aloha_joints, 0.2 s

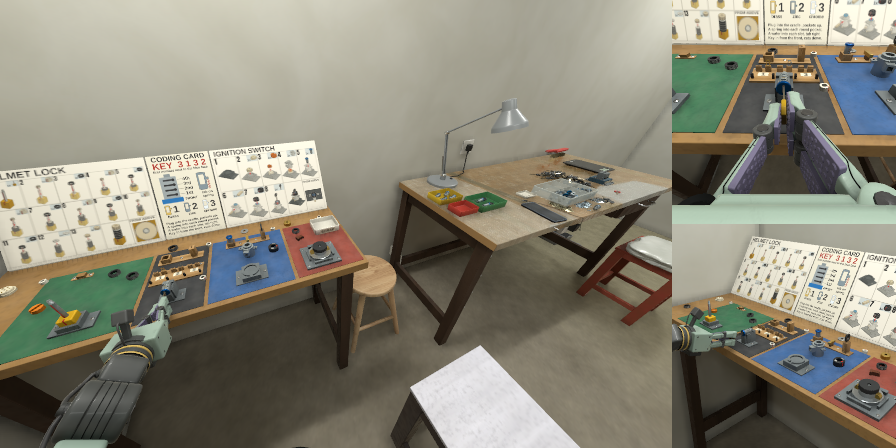R joints -115 71 95 135 144 34 -38, 698 243 42, 95 2 -30, 2 -100 0, 5. Torso joints 618. Base. Camera 239 -32 514, 77 -30 -56, -36 -93 0
[-2.001, 1.244, 1.658, 2.349, 2.511, 0.592, -0.670, 0.04, 0.618, 0.000, 0.000, 0.000]

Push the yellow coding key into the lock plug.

[-2.001, 1.244, 1.658, 2.349, 2.511, 0.592, -0.670, 0.00, 0.618, 0.000, 0.000, 0.000]
